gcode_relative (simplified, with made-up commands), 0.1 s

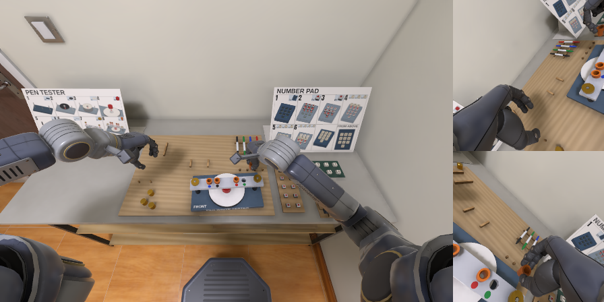R 466 -94 145, 0 0 -100, 99 16 0, 12, tips 15 31 124, 24 58 126, 6 59 125, -10 42 56, -22 42 51. L 439 262 210, 0 0 -100, -93 38 0, 38, tips 15 -20 125, 24 -74 125, 6 -73 125, -10 -40 66, -21 -39 59. Base. Head 0 52. Camera 109 1 676, 62 0 -79, 0 -100 0

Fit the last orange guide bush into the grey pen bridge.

T1 G91 G1 X-10.9 Y6.9 Z2.0 A0.0 B0.1 C-2.7 S0.4
T2 G91 G1 X0.0 Y0.0 Z0.0 A0.0 B0.0 C0.0 S38.6
